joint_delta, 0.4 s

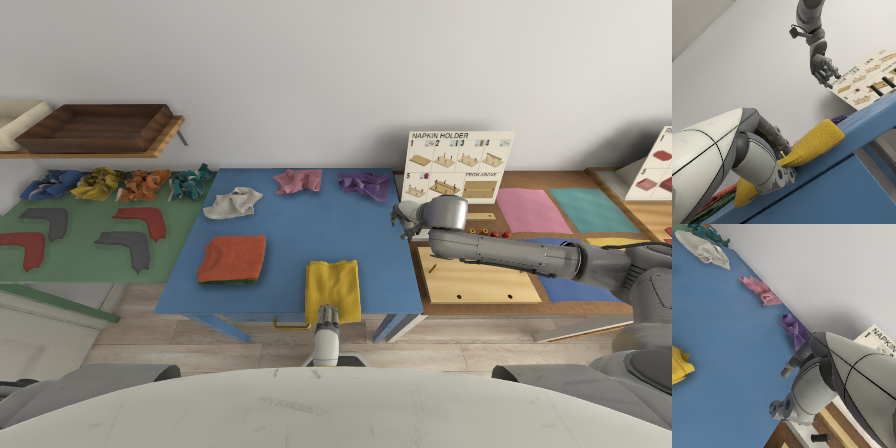R joints 35 61 -69 124 20 -58 64, 544 -206 920, 0 0 -100, 94 35 -1, 24, tips 14 23 134, 16 78 135, 7 47 80, -11 43 71. L joints -18 14 -62 80 -117 -68 125, 310 12 795, 82 1 -57, -57 -1 -82, 13, tips 16 -35 134, 25 -64 135, 6 -64 135, -11 -65 131. Torso joints 840. Base. Head 0 54. Camera 126 -1 1529, 59 0 -81, 0 -100 0

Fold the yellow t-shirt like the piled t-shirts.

R500500500500500500500501t500500500i500500500m500500500r500500500 L499499498495498496504489t501495500i500507500m500507500r500507500 B500500500
